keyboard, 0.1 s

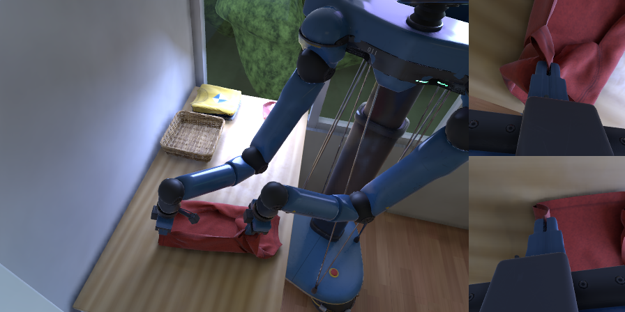R -210 965 511, -23 97 -3, 6 5 100, 2. L 78 924 494, -23 97 6, -7 -7 99, 3. Base. Camera 1036, 2 75 66, 100 -3 0

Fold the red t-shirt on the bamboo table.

R> f2 w4 k1 x2 L> d1 f5 w10 i1 q1 j1 z2
